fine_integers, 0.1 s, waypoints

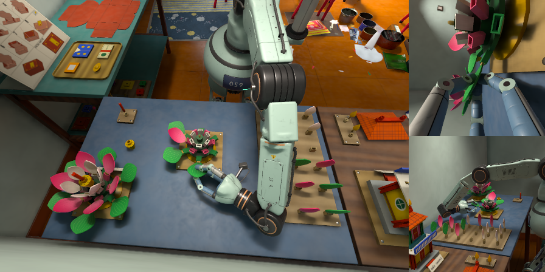R 469 -143 52, -52 -85 -11, 39 -12 -91, 1, tips 0 -9 147, 6 4 146, -7 5 145. Base. Camera 687 -99 652, -50 -5 -86, -7 100 -1
46869,-14275,5190,-10421,-20185,20210,77,0,-872,14678,648,426,14556,-718,486,14506,0,0,0

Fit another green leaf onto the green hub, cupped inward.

46961,-14317,5236,-10354,-20247,20198,0,0,-772,14678,548,426,14556,-618,486,14506,-26,-14,9
